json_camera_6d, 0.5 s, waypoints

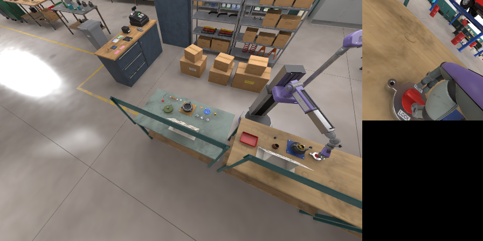R 1616 408 1403, 8 46 88, -36 84 -41, 32, tips 15 25 123, 24 73 123, 6 70 123, -9 31 78, -18 32 70. Base. Camera 1626, -9 -47 -88
{"arm": {"position": [1.616, 0.408, 1.403], "rotation": [0.930, 0.282, -0.238, -0.359, 0.839, -0.408], "gripper": 0.032, "thumb": [0.015, 0.025, 0.123], "index": [0.024, 0.073, 0.123], "middle": [0.006, 0.070, 0.123], "ring": [-0.009, 0.031, 0.078], "little": [-0.018, 0.032, 0.070]}, "base": [0.000, 0.000, 0.000]}

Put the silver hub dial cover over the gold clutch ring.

{"arm": {"position": [1.618, 0.417, 1.420], "rotation": [0.929, 0.282, -0.238, -0.359, 0.839, -0.409], "gripper": 0.016, "thumb": [0.015, 0.032, 0.122], "index": [0.024, 0.060, 0.122], "middle": [0.006, 0.064, 0.123], "ring": [-0.008, 0.031, 0.078], "little": [-0.018, 0.033, 0.071]}, "base": [0.000, 0.000, 0.000]}
